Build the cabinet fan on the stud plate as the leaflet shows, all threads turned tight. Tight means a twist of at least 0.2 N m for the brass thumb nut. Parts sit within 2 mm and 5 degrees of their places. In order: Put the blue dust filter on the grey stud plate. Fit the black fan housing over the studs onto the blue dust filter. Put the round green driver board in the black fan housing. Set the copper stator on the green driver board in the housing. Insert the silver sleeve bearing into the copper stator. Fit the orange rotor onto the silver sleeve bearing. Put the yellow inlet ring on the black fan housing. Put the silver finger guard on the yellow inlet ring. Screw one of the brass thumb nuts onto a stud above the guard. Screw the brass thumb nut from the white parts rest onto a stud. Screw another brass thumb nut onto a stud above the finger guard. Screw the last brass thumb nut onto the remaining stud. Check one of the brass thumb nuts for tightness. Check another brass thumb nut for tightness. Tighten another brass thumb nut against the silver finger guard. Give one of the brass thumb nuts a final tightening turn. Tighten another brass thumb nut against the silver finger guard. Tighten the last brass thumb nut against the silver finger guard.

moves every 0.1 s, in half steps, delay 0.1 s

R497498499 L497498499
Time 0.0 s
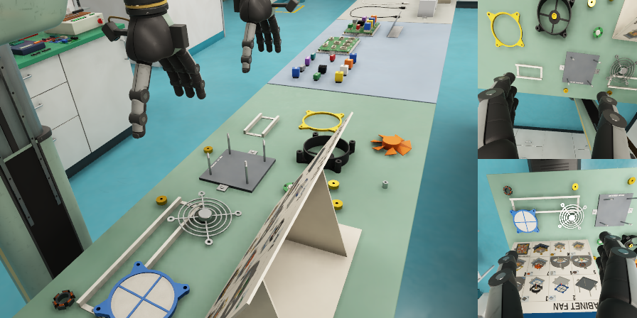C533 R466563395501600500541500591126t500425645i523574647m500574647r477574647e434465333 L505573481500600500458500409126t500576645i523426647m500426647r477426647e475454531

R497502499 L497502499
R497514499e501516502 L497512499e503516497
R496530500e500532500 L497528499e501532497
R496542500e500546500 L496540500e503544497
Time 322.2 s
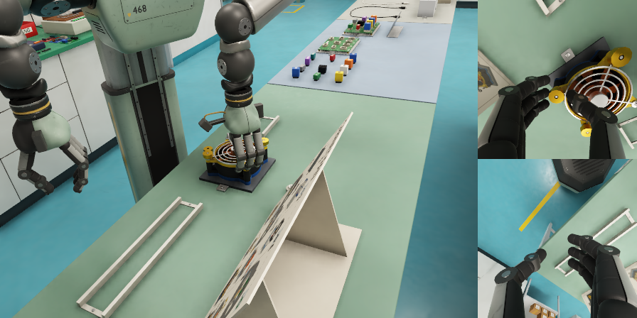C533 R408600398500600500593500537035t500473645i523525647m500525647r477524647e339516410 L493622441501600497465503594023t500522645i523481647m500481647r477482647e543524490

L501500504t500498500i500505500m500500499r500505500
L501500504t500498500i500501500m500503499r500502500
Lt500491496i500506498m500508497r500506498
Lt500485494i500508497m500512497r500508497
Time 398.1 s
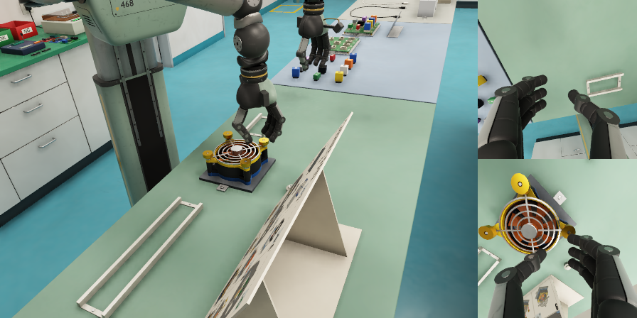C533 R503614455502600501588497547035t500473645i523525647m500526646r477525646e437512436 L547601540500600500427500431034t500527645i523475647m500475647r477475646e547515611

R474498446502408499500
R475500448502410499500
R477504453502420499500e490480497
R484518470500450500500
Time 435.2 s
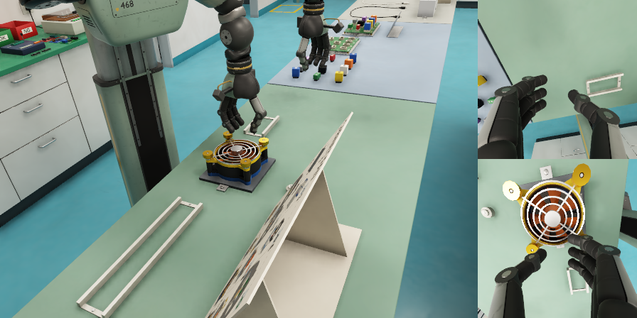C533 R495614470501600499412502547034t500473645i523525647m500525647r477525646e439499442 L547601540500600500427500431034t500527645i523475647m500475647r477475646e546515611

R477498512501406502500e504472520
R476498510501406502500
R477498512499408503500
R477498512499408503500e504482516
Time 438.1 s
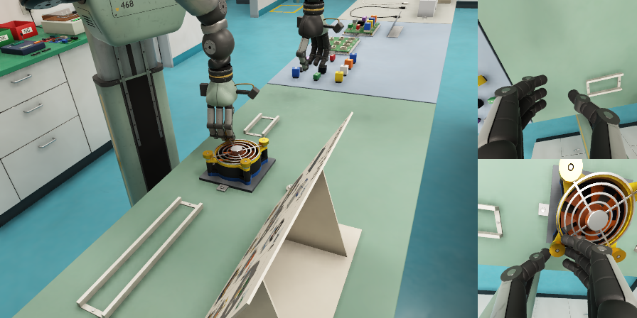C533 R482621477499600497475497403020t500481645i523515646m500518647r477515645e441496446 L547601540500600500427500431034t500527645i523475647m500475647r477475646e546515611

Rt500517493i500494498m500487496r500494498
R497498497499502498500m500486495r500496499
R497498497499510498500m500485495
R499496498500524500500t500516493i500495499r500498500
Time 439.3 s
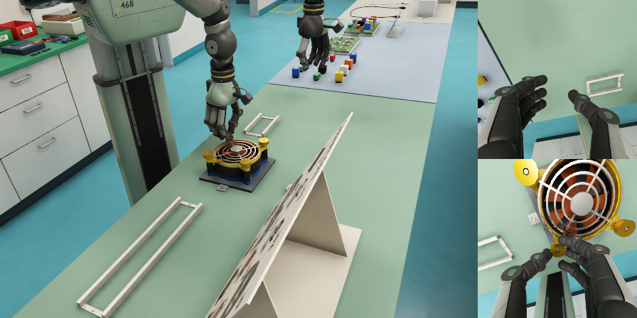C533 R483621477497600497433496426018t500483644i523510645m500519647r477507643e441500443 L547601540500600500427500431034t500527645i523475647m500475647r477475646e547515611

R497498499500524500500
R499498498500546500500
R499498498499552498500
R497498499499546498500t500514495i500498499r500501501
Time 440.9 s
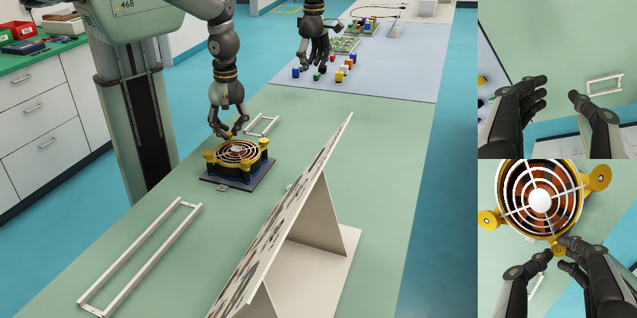C533 R484621478497600500400497493016t500485644i523508644m500519648r477506644e439507439 L547601540500600500427500431034t500527645i523475647m500475647r477475646e547515611

hold
hold
R495498498498522501500
R497498499498542501500
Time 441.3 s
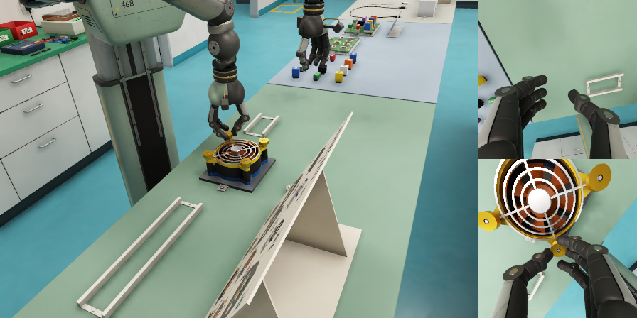C533 R484621478496600500400496495016t500485644i523508644m500518648r477506644e439507439 L547601540500600500427500431034t500527645i523475647m500475647r477475646e547515611

R497498499500548500500
R497498499500542500500
R496498500500526500500
hold
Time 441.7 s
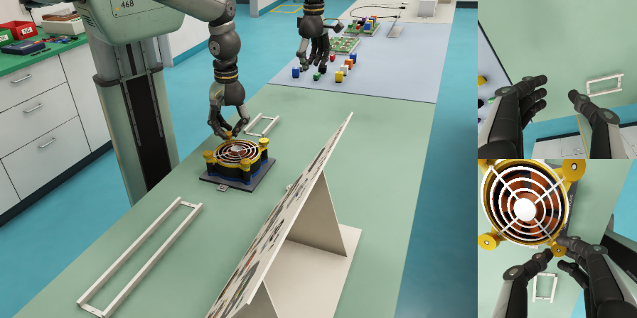C533 R485621477496600501403496526016t500485644i523507644m500518647r477506644e438510437 L547601540500600500427500431034t500527645i523475647m500475647r477475646e547515611

hold
R496498500500524500500i500500499
R497498499500544500500
R497498499498548501500e499510496
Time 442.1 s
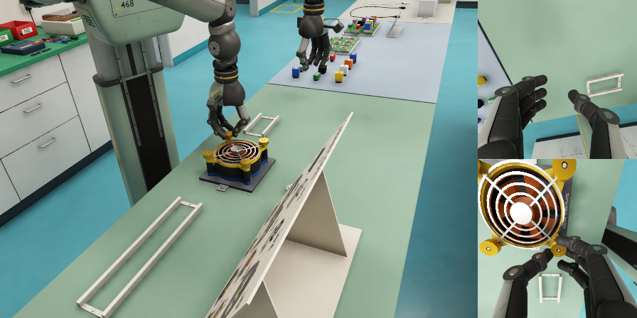C533 R485621477497600502407496538016t500485644i523507644m500519648r477506644e437511436 L547601540500600500427500431034t500527645i523475647m500475647r477475646e546515611

R496498500498542501500
R496498500500526500500
Ri500501500m500480492
R494498502
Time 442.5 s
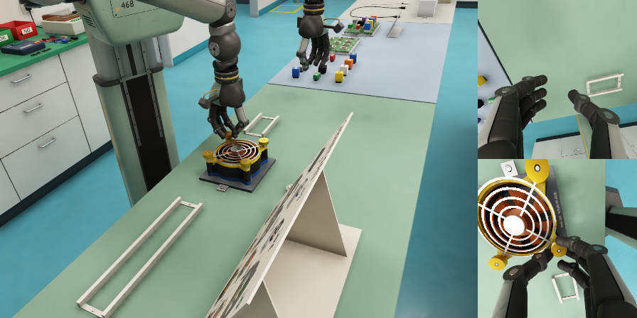C533 R485621477497600502419496558016t500485644i523506643m500519648r477506644e436513435 L547601540500600500427500431034t500527645i523475647m500475647r477475646e546515611

hold
R494498502500506500500
R494498502500522500500
R496498501498538501500
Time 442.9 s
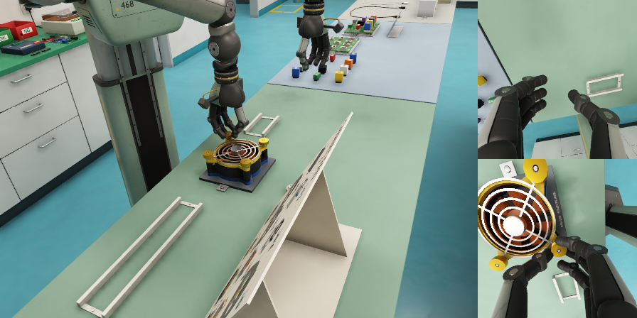C533 R485621477497600502421496561016t500485644i523506643m500519648r477506644e436513435 L547601540500600500427500431034t500527645i523475647m500475647r477475646e546515611

R496498501498542501500i500503501
R496498501500538500500
R494498502500526500500
hold
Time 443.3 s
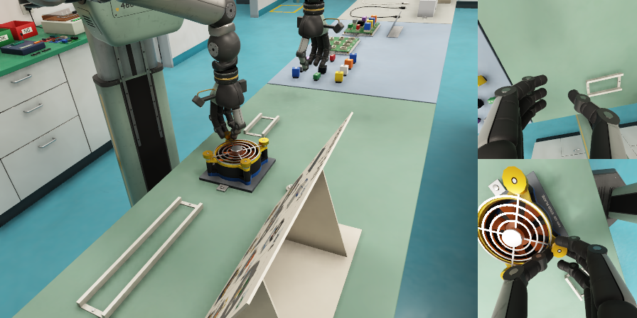C533 R485621476498600503439497580018t500485644i523506643m500520648r477506644e435516434 L547601540500600500427500431034t500527645i523475647m500475647r477475646e546515611

R496498506
Ri500504502m500478491
Rt500511496i500503502m500483494
Rt500504499i500501501m500494499
Rt500499500i500501500m500501500
Rr500501500
Rt500500499i500502500m500501500r500502500
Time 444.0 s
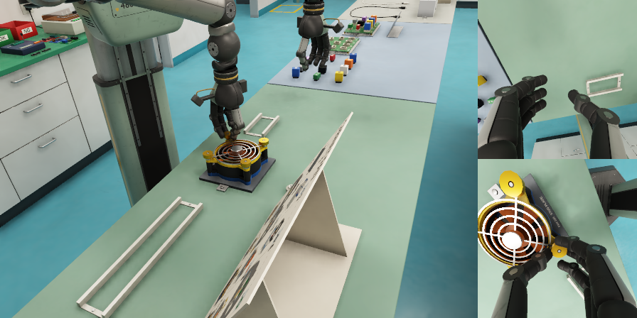C533 R485621476498600502442497581021t500483645i523505643m500522648r477506644e435516433 L547600540500600500427500431034t500527645i523475647m500475647r477475646e546515611

Rt500500499i500503500
Rt500498499i500506500m500503499r500504500
Rt500493499i500515502m500505499r500511501
Rt500489500i500522504m500506499r500515502
Rt500492501i500523505m500503500r500513503
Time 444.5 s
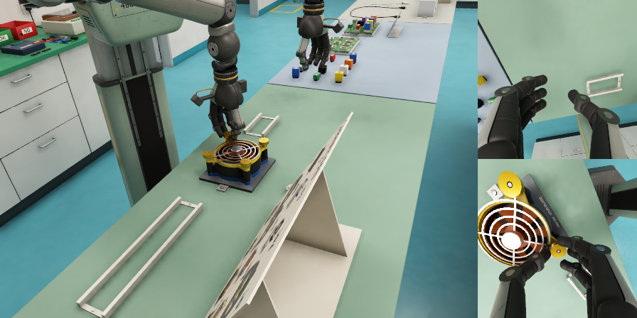C533 R485621476498600502442497581028t500479644i523512643m500525647r477513644e435516433 L547601540500600500427500431034t500527645i523475647m500475647r477475646e546515611

Rt500496501i500512503m500500499r500509502
Ri500502501m500498500
Ri500497500
Rm500499500
Rr500501500
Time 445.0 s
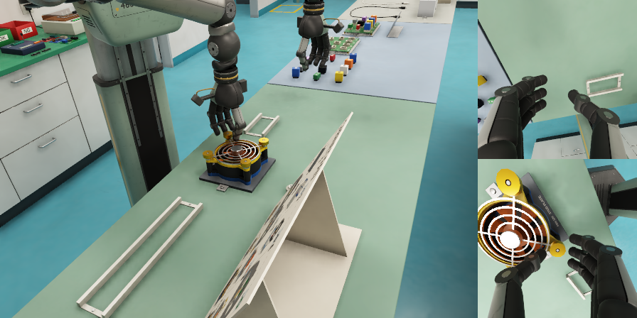C533 R485621477498600502442497581035t500473645i523527647m500526647r477524646e435516434 L547601540500600500427500431034t500527645i523475647m500475647r477475646e546515611

hold
hold
hold
hold
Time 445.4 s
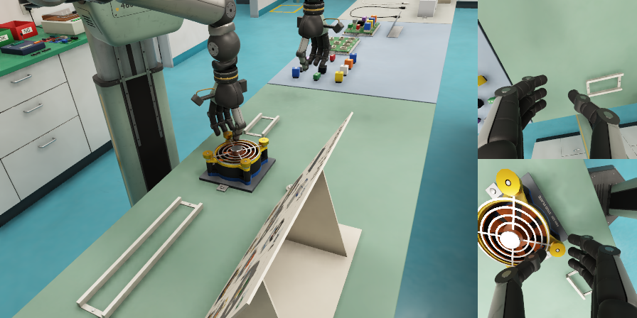C533 R485621477498600502442497581035t500473645i523525647m500525647r477525646e435516434 L547601540500600500427500431034t500527645i523475647m500475647r477475646e546515611

hold
hold
hold
hold
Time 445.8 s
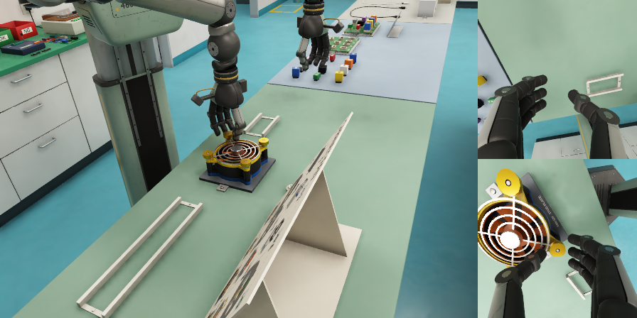C533 R485621477498600502442497581034t500473645i523525647m500525647r477525646e435516434 L547601540500600500427500431034t500527645i523475647m500475647r477475646e546515611

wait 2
R498496501
R498480501
R499464496500502500500
R504462477500512500500
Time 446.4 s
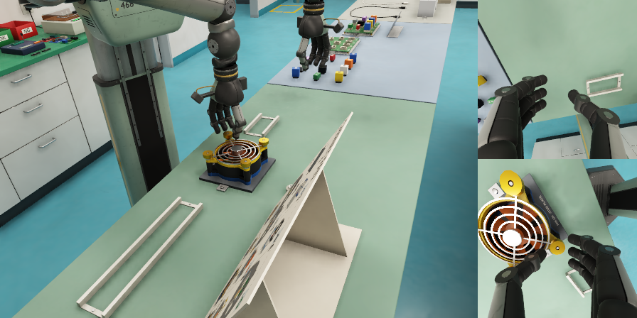C533 R485619477498600503442497581034t500473645i523525647m500525647r477525646e435515434 L547601540500600500427500431034t500527645i523475647m500475647r477475646e546515611

R512470454500524500500e482480488
R518484439500532500500
R521494433500536500500
R520498432500536500500
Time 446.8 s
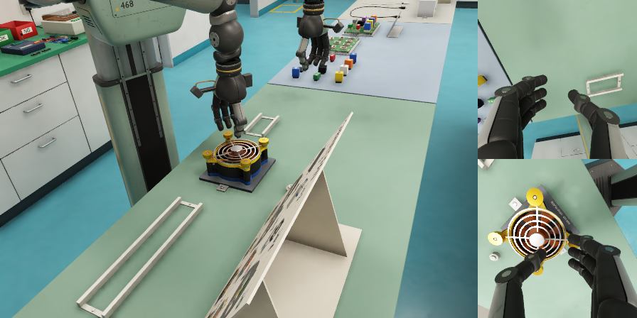C533 R488614466498600503458497591034t500473645i523525647m500525647r477525646e432511431 L547600540500600500427500431034t500527645i523475647m500475647r477475646e546515611

R520498432499536498500
R520500432499536498500
R521500433500534500500
R519502434500534500500
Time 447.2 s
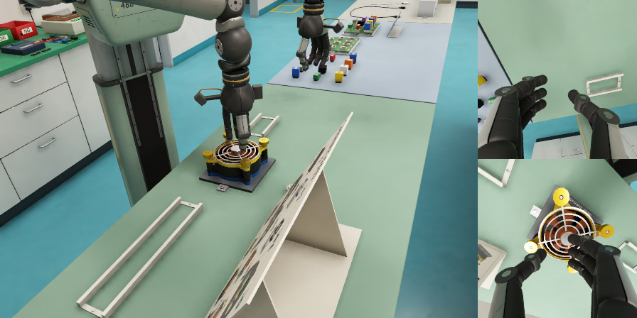C533 R493614451499600504484496599034t500473645i523525647m500525647r477525646e428513428 L547600540500600500427500431034t500527645i523475647m500475647r477475646e546515611

R518506439498534501500
R510518461498522501500
R503528486499508498500
R499530498
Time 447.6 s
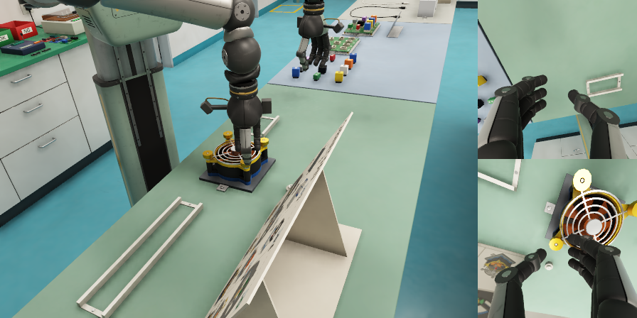C533 R497617441499600504504496600034t500473645i523525647m500525647r477525646e429516428 L547601540500600500427500431034t500527645i523475647m500475647r477475646e546515611

R497524499
hold
R496504501500500500500
hold
